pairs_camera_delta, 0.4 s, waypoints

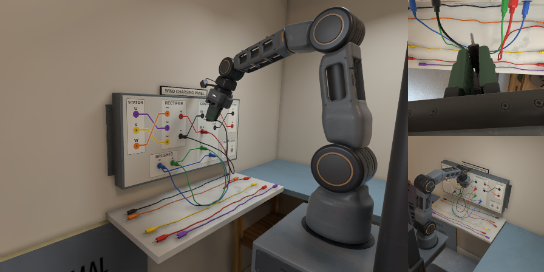R 30 -74 864, -36 86 36, 54 -12 83, 12. Base. Camera 378, 3 -99 -15

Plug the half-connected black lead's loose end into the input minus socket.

position x=+2 y=-7 z=+53 rotation rx=+0.4 ry=+10.9 rz=+1.9 grip=-11 | base forward=+0 left=+0 turn_left=+0.0
